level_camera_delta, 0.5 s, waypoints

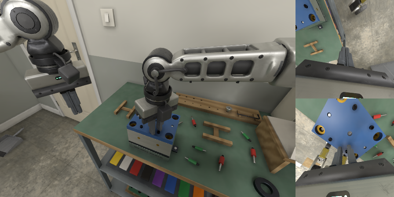R 25 306 252, 1 100 0, 86 -1 51, 16. L -198 223 253, 0 100 1, -82 1 -57, 0. Base. Head 11 36. Camera 444, 0 60 80, 100 0 0

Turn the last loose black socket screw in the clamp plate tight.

R511499501499479500499 L500500500500500500505 B500500500 E500500
